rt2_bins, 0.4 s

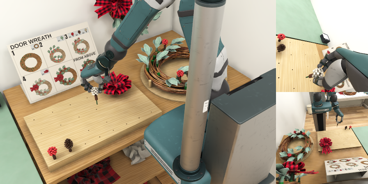R 450 214 210, 8 -11 -99, 79 62 0, 26, tips 15 25 124, 24 66 125, 5 66 125. Base. Camera -412 541 940, 66 -40 -64, -54 -84 -3

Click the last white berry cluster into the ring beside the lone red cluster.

0 171 50 128 121 125 88 226 128 128 128 128 128 128 128 128 128 128 128 128
